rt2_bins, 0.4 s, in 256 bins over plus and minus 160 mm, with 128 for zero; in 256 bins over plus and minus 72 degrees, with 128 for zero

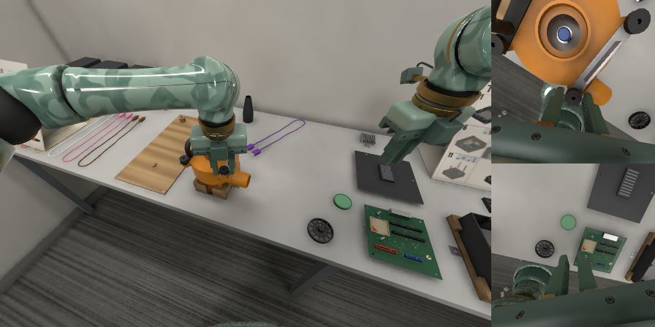R 441 -302 1019, 0 -2 -100, 17 -99 2, 14. L 472 54 947, 0 0 -100, 7 -100 0, 29. Base. Head 0 48. Camera 178 0 1294, 67 0 -74, 0 -100 0

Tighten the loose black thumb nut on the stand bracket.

0 128 128 128 128 128 128 223 128 127 128 128 128 181 189 128 128 128 128 128
